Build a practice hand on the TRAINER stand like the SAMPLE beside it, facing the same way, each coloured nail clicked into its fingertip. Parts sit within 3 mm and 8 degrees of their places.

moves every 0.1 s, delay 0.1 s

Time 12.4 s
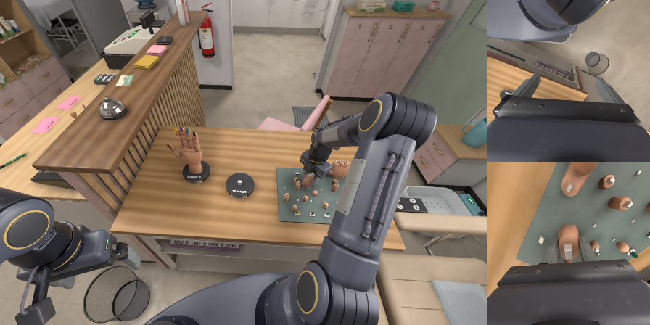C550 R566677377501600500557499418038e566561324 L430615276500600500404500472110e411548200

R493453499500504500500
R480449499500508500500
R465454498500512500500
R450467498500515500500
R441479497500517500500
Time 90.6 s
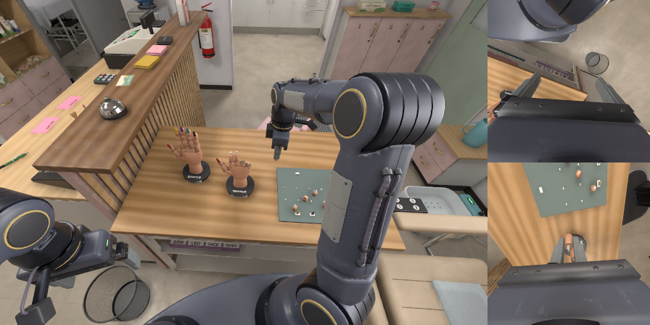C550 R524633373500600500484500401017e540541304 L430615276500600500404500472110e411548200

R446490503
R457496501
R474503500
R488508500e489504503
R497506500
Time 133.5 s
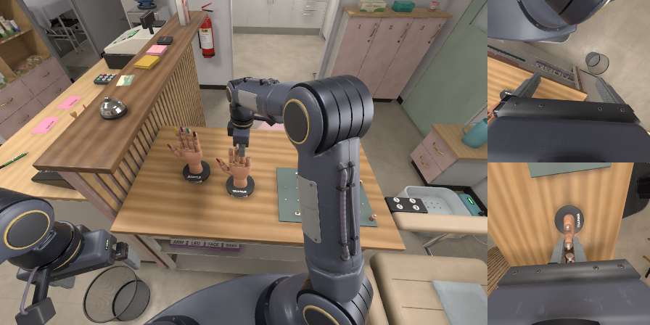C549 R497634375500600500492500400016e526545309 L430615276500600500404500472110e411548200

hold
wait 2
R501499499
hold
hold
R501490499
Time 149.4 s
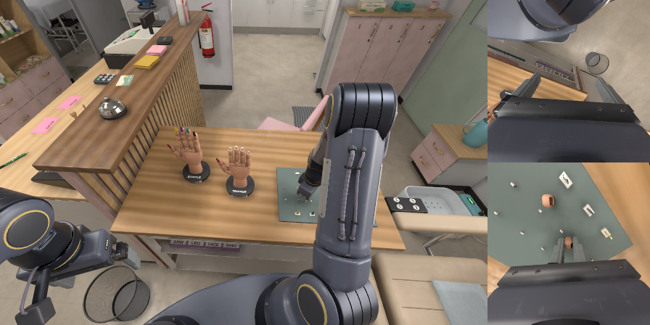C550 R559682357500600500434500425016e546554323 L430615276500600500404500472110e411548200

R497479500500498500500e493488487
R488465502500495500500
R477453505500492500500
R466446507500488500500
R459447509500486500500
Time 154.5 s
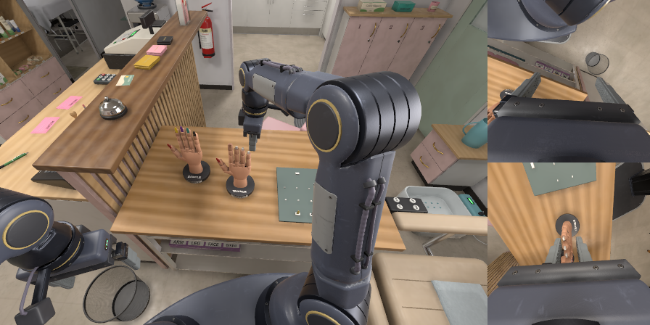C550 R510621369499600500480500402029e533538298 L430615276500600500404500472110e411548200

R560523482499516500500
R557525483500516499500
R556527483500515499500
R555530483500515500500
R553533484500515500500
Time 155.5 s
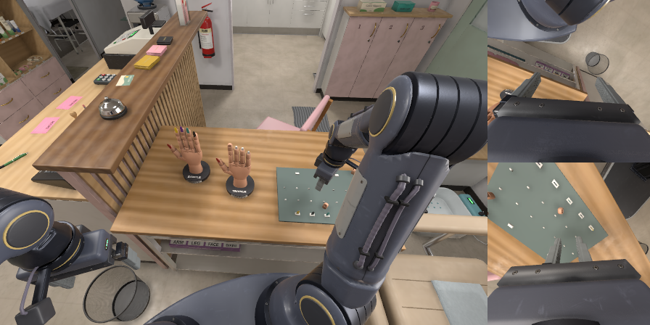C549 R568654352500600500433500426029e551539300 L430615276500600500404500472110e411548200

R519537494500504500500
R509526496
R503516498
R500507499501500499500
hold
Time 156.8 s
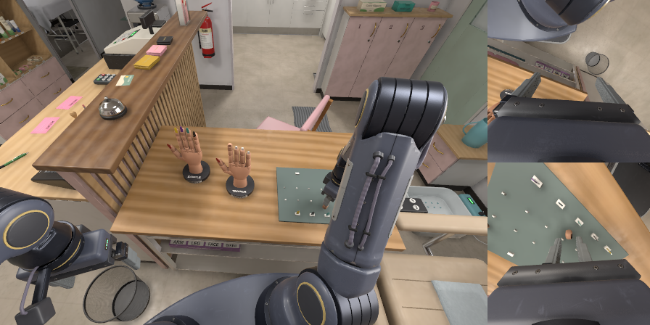C550 R577672349500600500427500431029e554547313 L430615276500600500404500472110e411548200

hold
R500505499500501500500
R500511499500503500500
R500517499500503500500
R500521499500502500500
R500517499
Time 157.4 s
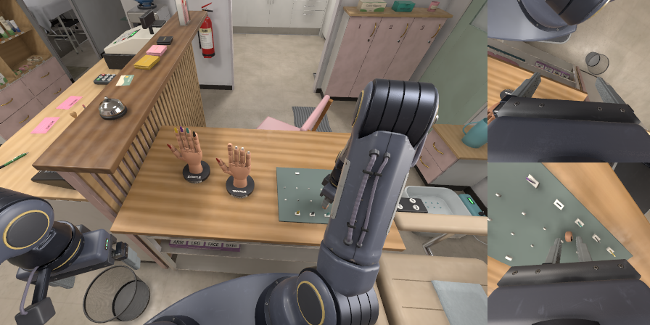C549 R577676349500600500425500433029e555550317 L430615276500600500404500472110e411548200

R500511500
hold
R500501499
hold
R500499499500500500471
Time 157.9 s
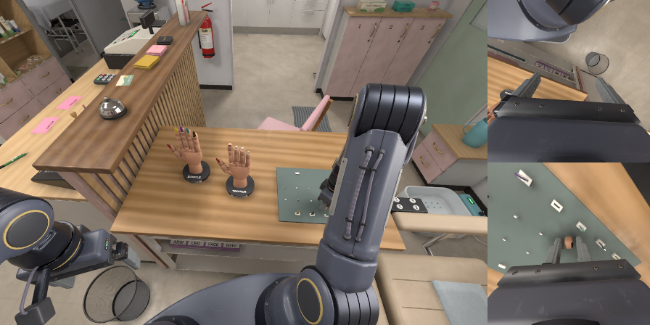C550 R577682349500600500425500434029e556553321 L430615276500600500404500472110e411548200

hold
hold
hold
hold
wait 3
R499492500
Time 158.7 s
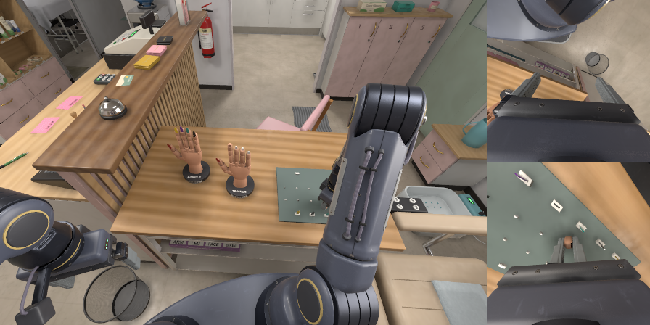C550 R577682349500600500425500434016e556553321 L430615276500600500404500472110e411548200

R495483501500499500500
R482472504500496500500
R468464508500492500500
R457459512500488500500
R452458514500486500500e477481474
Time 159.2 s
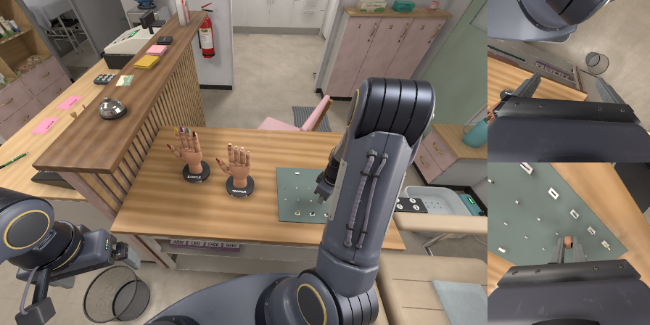C550 R570671352500600500429500430016e550547313 L430615276500600500404500472110e411548200

R451459514500485500500e481485476
R450459514500484501500e486488478
R450459515500483501500
R449460515500483500500
R449461515500483500500
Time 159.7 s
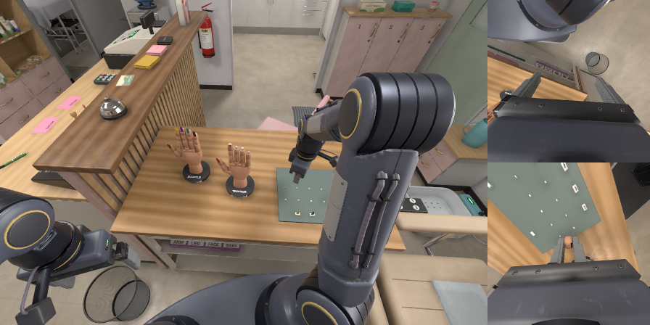C549 R543649360500600500452500412016e541539300 L430615276500600500404500472110e411548201

R448461515500483500500
R448461515500484500500
R447462515500484500500
R448466515500486501500e476506508
R448467515500488501500
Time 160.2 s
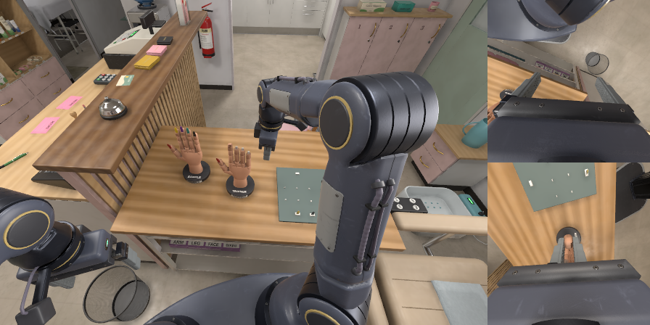C549 R515628368501600500481500402016e534538299 L430615276500600500404500472110e411548200

R455475513500492500500
R462482511500496500500
R476494507
R488503503500499501500
R497505500
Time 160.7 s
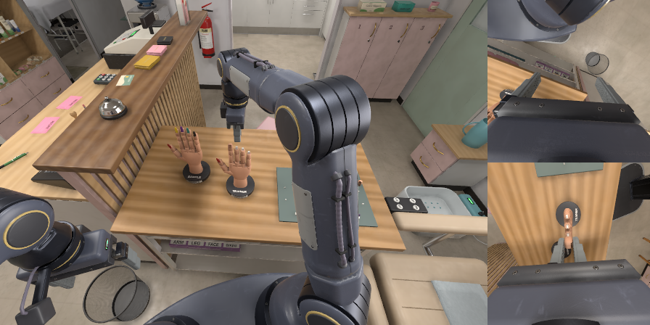C550 R493616375501600500494500400016e522543304 L430615276500600500404500472110e411548200

hold
hold
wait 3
R502500499
hold
hold
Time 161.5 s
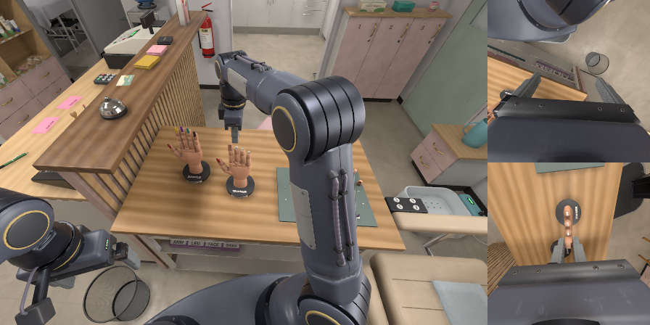C550 R492618375500600500495500400016e522543304 L430615275500600500404500472110e411548200

hold
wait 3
R501505500
R501511500
R501516500
R501517499
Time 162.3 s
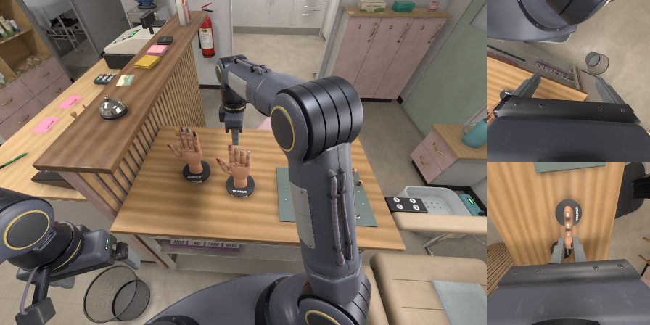C550 R492621375500600500495500400016e522544305 L430615276500600500404500472110e411548200

R501515498
R501511499
R501506499
hold
hold
R500501499500500499513
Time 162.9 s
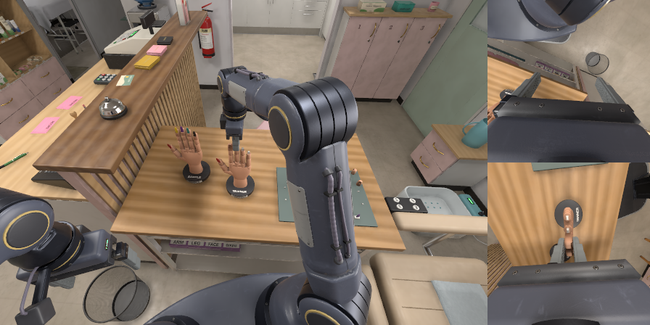C549 R492627375500600500495500400016e521545306 L430615276500600500404500472110e411548200

hold
hold
hold
hold
hold
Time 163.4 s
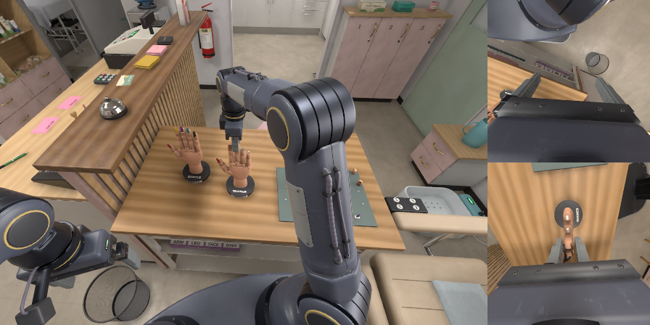C550 R492628375501600499495500400029e520545306 L430615276500600500404500472110e411548200

hold
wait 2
R501491500
R503483500
R513477499500502501500
R526477499500503501500
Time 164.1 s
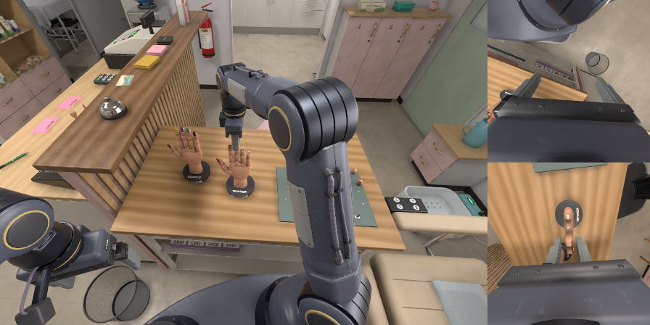C550 R493624375501600500495500400029e521544306 L430615275500600500404500472110e411548200

R545484499500505500500e521491491
R559494499500506500500e525491491
R566503499500507500500
R567509500500508500500
R564512500500508500500
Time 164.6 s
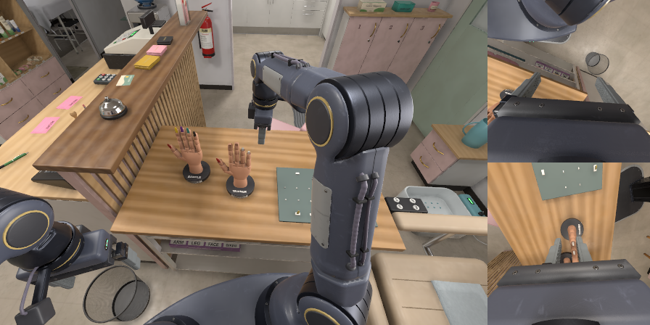C549 R517618375500600500485500401029e534540302 L430615276500600500404500472110e411548200

R565514500500508499500
R564517499500509499500
R564519499500509500500e515504507
R562520499501509500500e513506510
R562522499501509500500e514508513
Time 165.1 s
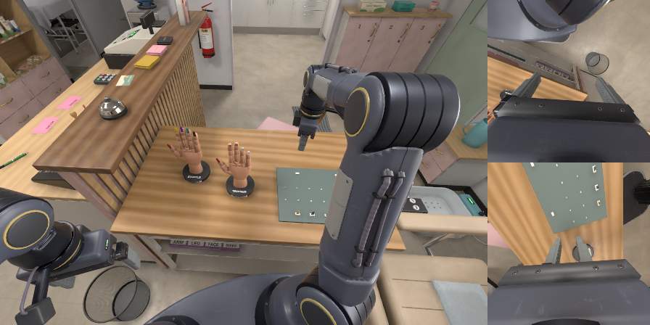C550 R551627376500600499470499405029e545540303 L430615276500600500404500472110e411548200

R561523499500509500500
R561525500500509500500
R560527500500509499500
R560529499500509499500
R557530499501508500500
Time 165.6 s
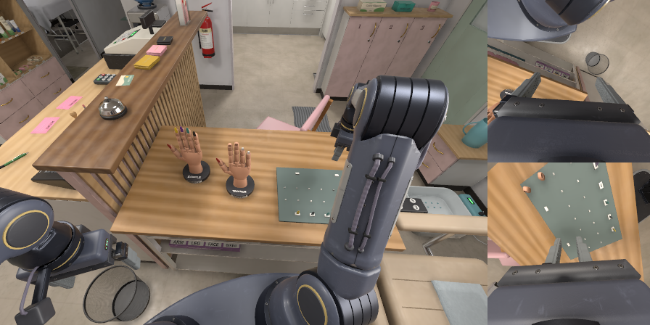C550 R584640376500600499454499411029e553547313 L430615276500600500404500472110e411548200

R557533500501507500500
R552536500501506500500e523531525
R547539499500505499500
R536538499500504499500
R523534499
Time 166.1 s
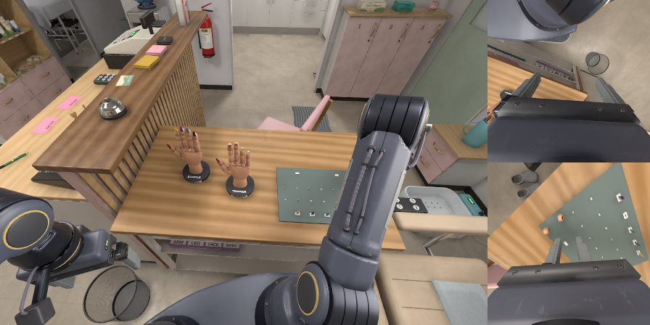C550 R613659376500600499443499418029e566563326 L430615276500600500404500472110e410548200

R511525499
R504516499
R500507499
R499501499
hold
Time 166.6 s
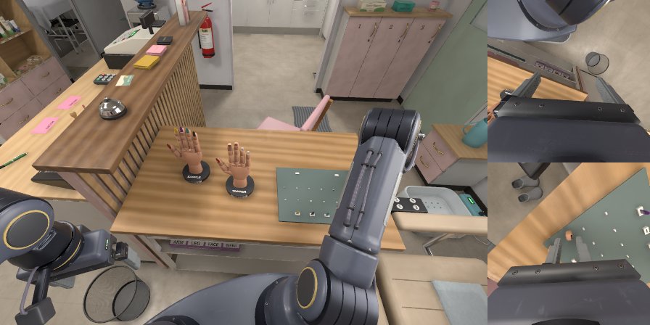C550 R619672376500600499442499419029e572571330 L430615276500600500404500472110e410548200

hold
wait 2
R499498499
hold
hold
R499499499
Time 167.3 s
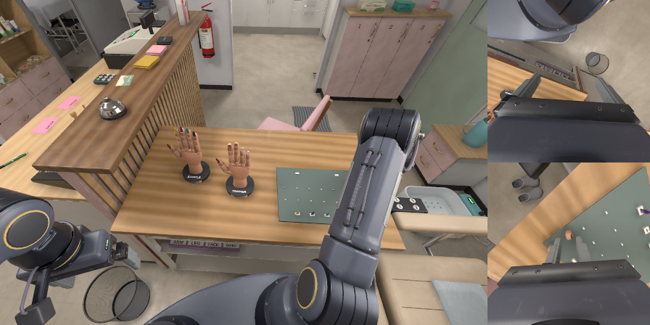C550 R619672376500600500442500419029e571571330 L430615276500600500404500472110e410548200

hold
hold
R500504499501497500500
R500509499501495500500
R500516499500495500500
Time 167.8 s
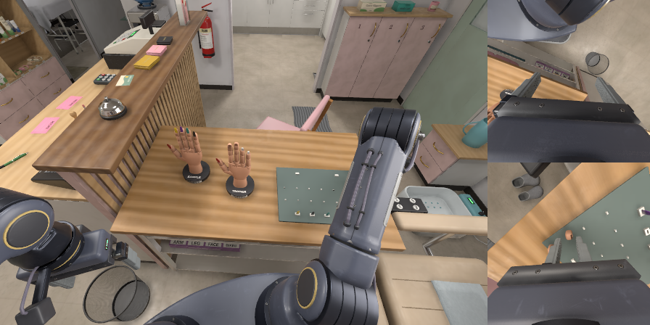C550 R619673376500600500444500417029e572571330 L430615276500600500404500472110e411548200

R499520499500496500500
R499518499500497500500
R500511499
R500504499
R499501499
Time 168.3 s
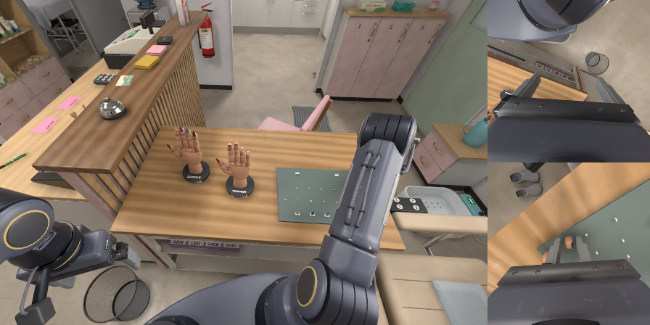C550 R619681376500600500449500414029e573576332 L430615276500600500404500472110e410548200

hold
R499499499500500500471
hold
R500498499
hold
hold
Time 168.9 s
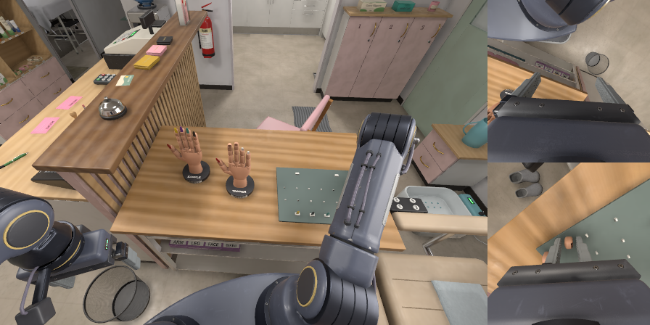C550 R619682376500600500449500414024e573576333 L430615276500600500404500472110e410548200

hold
hold
hold
R497492499
R493484499
R478475499501498500500e483478493
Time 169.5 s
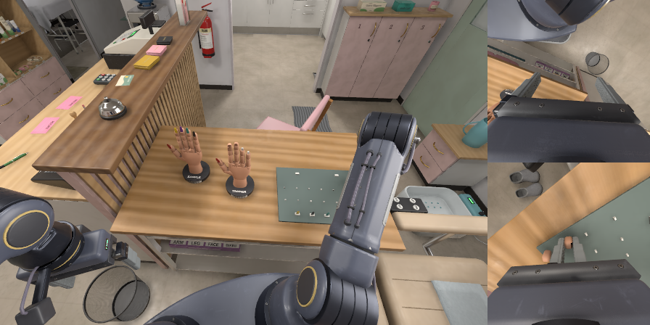C550 R618680376500600500449500414016e573575332 L430615276500600500404500472110e410548200

R462469498500496500500
R450465498500494500500
R446465498500494500500
R443465498500493500500
R442466498499492500500
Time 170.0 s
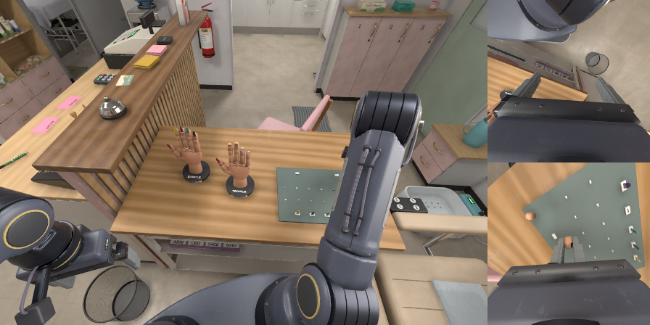C550 R595663376500600501456501410016e561559325 L430615276500600500404500472110e411548200

R443467498499492500500e473475479
R442467498500492501500e475478478
R441467499500491501500
R443469498499491500500
R443470498500492500500
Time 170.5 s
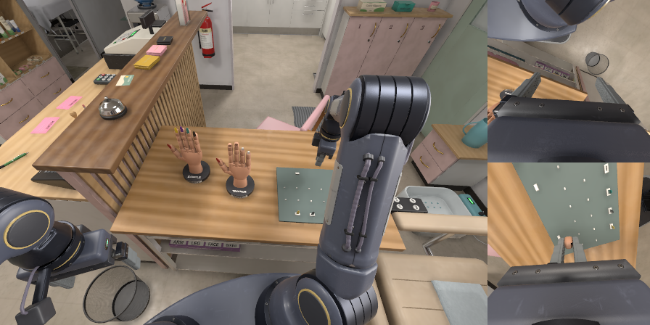C550 R564645375500600501471501404016e547546312 L430615276500600500404500472110e411548200

R441469499500492500500
R442470498500492500500
R441470499500491501500e482494489
R441471499500492501500
R440473499499493500500
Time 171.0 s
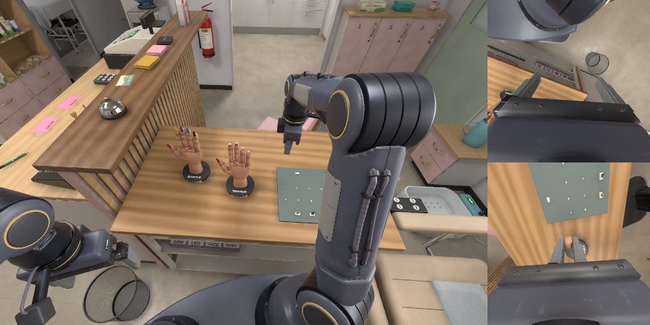C549 R533630375500600501486501401016e539540303 L430615276500600500404500472110e411548200

R440474498500494500500
R442476498500494500500
R451482498
R459489499500498501500
R473497499
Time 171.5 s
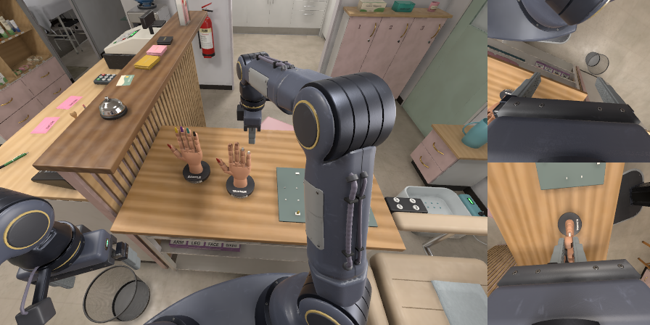C550 R503618375501600500495500400016e528541302 L430615276500600500404500472110e411548200

R487504499e489503501
R496505499
hold
hold
hold
hold
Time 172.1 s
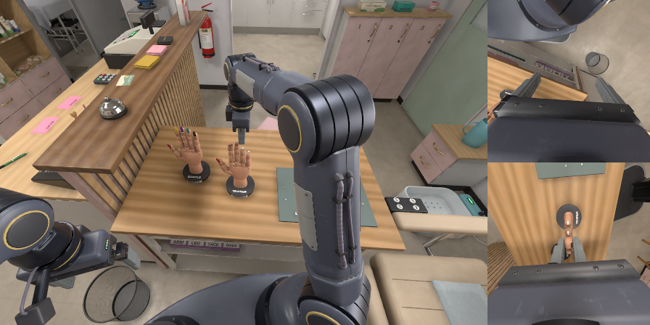C550 R497619375500600500496500400016e523542303 L430615276500600500404500472110e411548200

hold
R502500499
R503500499
hold
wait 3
R500499499
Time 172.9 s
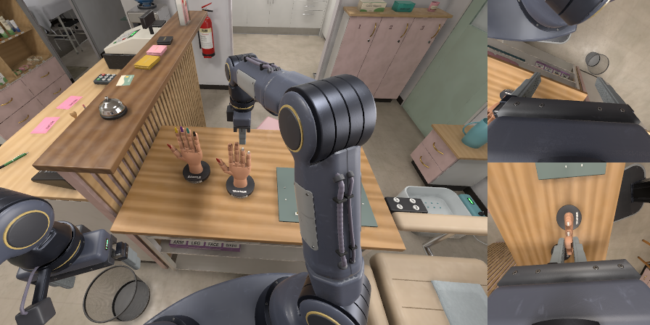C550 R498619375500600500496500400016e524542303 L430615276500600500404500472110e411548200

hold
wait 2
R501505499
R501511499500501500500
R500516499
R500517499
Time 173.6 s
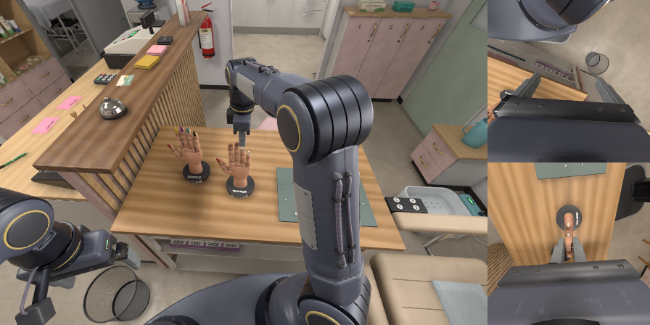C550 R498622375500600500495500400016e523542303 L430615276500600500404500472110e411548200

R500516499
R501512499
R501505499
hold
hold
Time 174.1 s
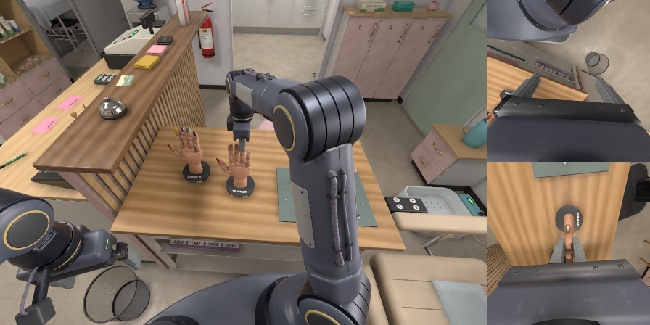C549 R497628375500600500495500400016e522543305 L430615276500600500404500472110e411548200

hold
R501501499500500500513
hold
hold
hold
hold
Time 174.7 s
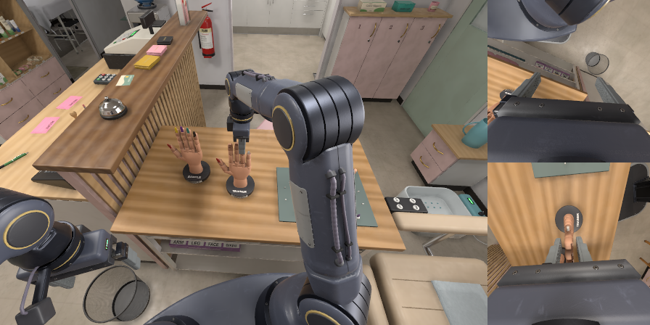C550 R497629375500600500495500400029e522544305 L430615276500600500404500472110e411548200

hold
R501490499
R503480500500502500500
R512471501500508500500
R525467502500514500500
R545477505500521500500
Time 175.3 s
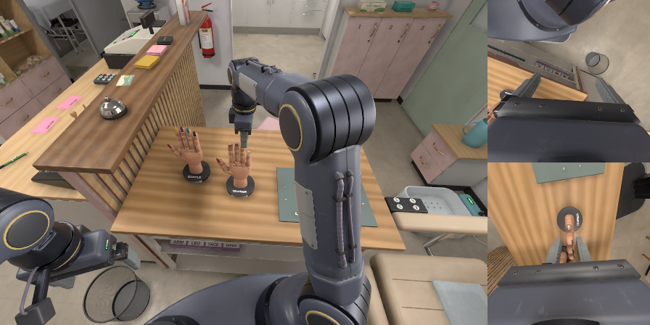C550 R501620375500600500488500401029e524542303 L430615275500600500404500472110e411548200

R561493508500527500500e517496499
R568507509500531500500e515499503
R567515508500534500500e514502507
R565521507500536500500e511505511
R565523507500538500500e509508516
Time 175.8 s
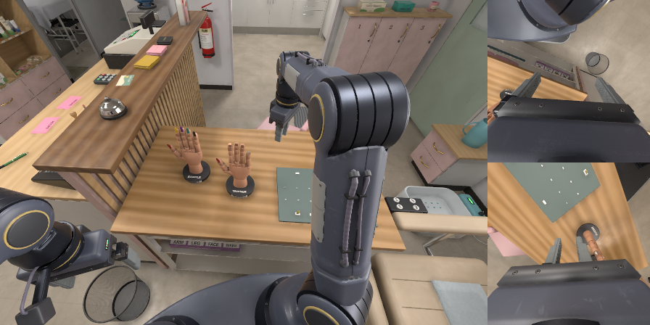C550 R533620380500600500438500422029e533541303 L430615276500600500404500472110e411548200

R564526507500538500500e508511521
R563528508500538500500
R562529508500539499500
R562530507500539499500
R562532507501539500500
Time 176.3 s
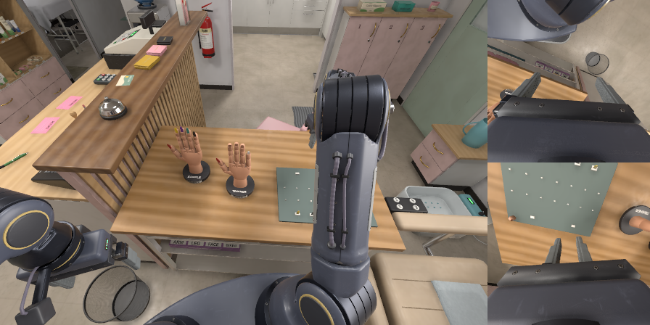C550 R567635384500600499401500483029e538548315 L430615276500600500404500472110e411548200

R561533507501537500500
R561534507500535499500e521535533
R560535507500533500500e524540532
R556536507501529500500
R554537506501525499500
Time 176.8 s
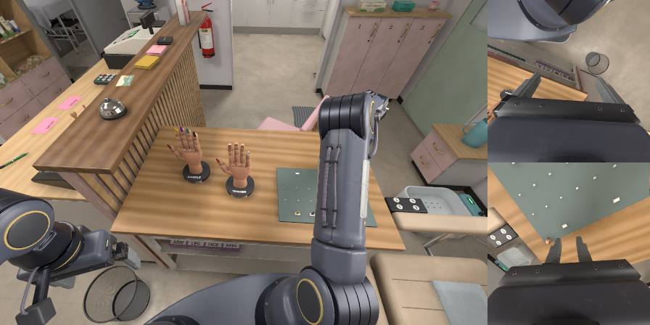C550 R599654388499600499412500547029e549565333 L430616275500600500404500472110e411548200

R547536505501517499500
R536531504501508500500
R521523503501503500500
R509515501
R502507500
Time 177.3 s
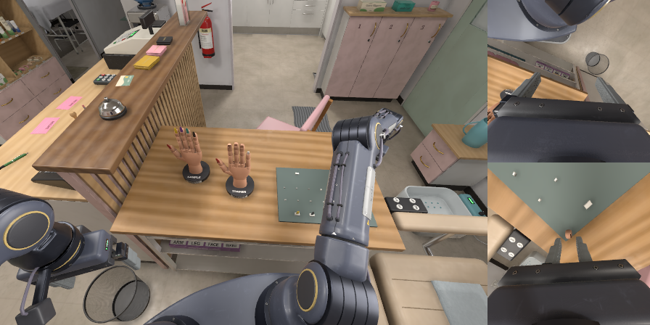C550 R618671391500600500425500566029e564584340 L430616275500600500404500472110e410548200

hold
hold
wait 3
R499498499
R498498499
hold
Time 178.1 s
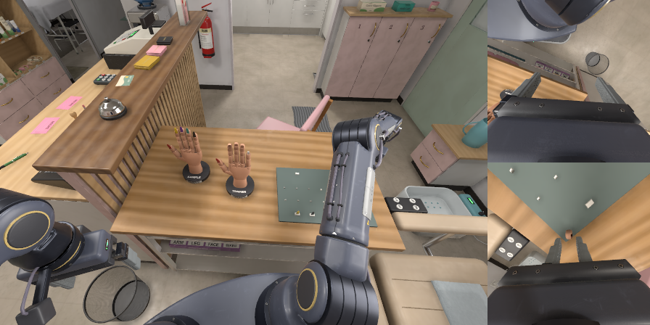C550 R619672391500600500424500565029e565586341 L430616275500600500404500472110e410548200

hold
hold
R500504499
R500510499
R500517500499500500500
R499521500
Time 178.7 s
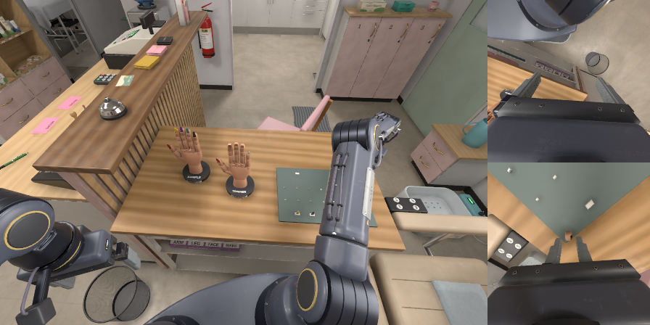C550 R619674391500600500424500565029e565587341 L430616275500600500404500472110e411548200

R499518499
R500511498
hold
hold
R499499499501501500471
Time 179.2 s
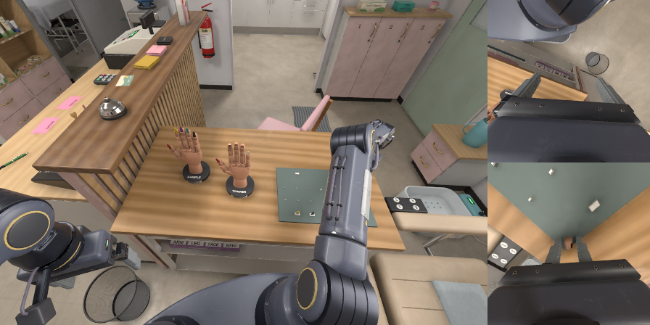C550 R619682391500600499424500565029e566592342 L430616275500600500404500472110e410548200

hold
R500499500500500500500
R500498500
hold
hold
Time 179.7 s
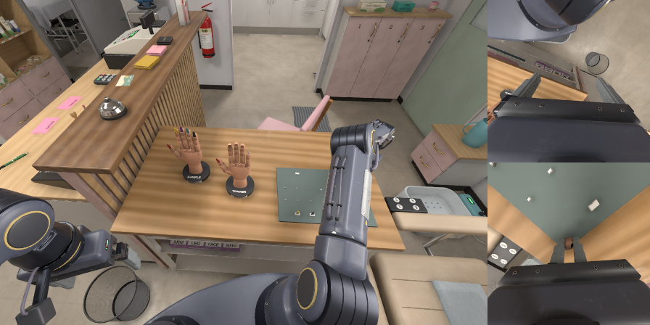C550 R619682391500600500425500566016e566592342 L430616275500600500404500472110e410548200

hold
hold
R497491498500499500500
R492483498500496500500e490487498
R476473496500488500500e478474496
R460468493500480500500
